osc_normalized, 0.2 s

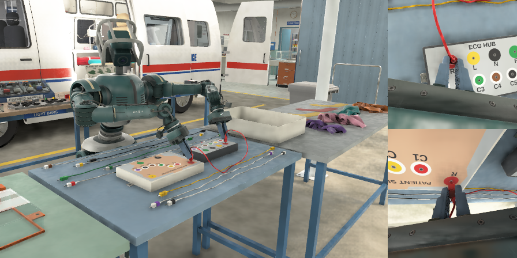R 590 -75 72, 49 23 -84, -43 90 0, 12. L 528 251 78, 51 -17 -84, -35 -94 -2, 12. Base. Camera 1469 -1053 523, -64 73 -25, 75 66 2

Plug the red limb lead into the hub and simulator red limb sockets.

[0.000, 0.000, -0.079, 0.000, 0.000, 0.000, 0.88, -0.003, -0.002, -0.081, 0.000, 0.000, 0.000, 0.89, 0.000, 0.000, 0.000]
